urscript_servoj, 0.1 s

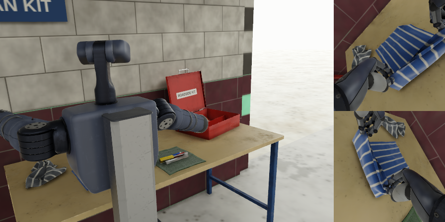R joints 33 64 -47 126 59 -70 18, 416 -235 89, -17 -12 -98, 80 56 -20, 0, tips 16 49 121, 23 59 126, 4 53 124, -12 50 121, -27 52 109. L joints 93 16 -114 117 55 -72 103, 416 -11 89, -20 2 -98, -97 14 20, 0, tips 18 -43 122, 23 -58 126, 5 -55 125, -12 -51 121, -27 -53 110. Torso joints 730. Base. Camera -813 329 697, 80 -54 -25, -56 -82 -4
servoj([0.5813, 1.1184, -0.8175, 2.1986, 1.0267, -1.2250, 0.3200]) # right
rq_move(255) # right
set_thumb([0.016, 0.049, 0.121]) # right
set_index([0.023, 0.059, 0.126]) # right
set_middle([0.004, 0.053, 0.124]) # right
set_ring([-0.012, 0.050, 0.121]) # right
set_little([-0.027, 0.052, 0.109]) # right
servoj([1.6176, 0.2862, -1.9812, 2.0372, 0.9538, -1.2541, 1.7954]) # left
rq_move(255) # left
set_thumb([0.018, -0.043, 0.122]) # left
set_index([0.023, -0.058, 0.126]) # left
set_middle([0.005, -0.055, 0.125]) # left
set_ring([-0.012, -0.051, 0.121]) # left
set_little([-0.027, -0.053, 0.110]) # left
set_torso([0.730])
set_base([0.000, 0.000, 0.0000])

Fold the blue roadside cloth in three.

servoj([0.6420, 1.0293, -0.8554, 2.0974, 1.0317, -1.3160, 0.2801]) # right
set_thumb([0.019, 0.068, 0.110]) # right
set_index([0.020, 0.041, 0.119]) # right
set_middle([0.005, 0.047, 0.121]) # right
set_ring([-0.013, 0.050, 0.121]) # right
set_little([-0.028, 0.053, 0.109]) # right
servoj([1.6016, 0.2833, -1.9770, 1.9264, 1.0553, -1.1946, 1.6720]) # left
set_thumb([0.019, -0.067, 0.110]) # left
set_index([0.020, -0.039, 0.119]) # left
set_middle([0.005, -0.048, 0.121]) # left
set_torso([0.732])
set_base([0.000, 0.000, -0.0001])
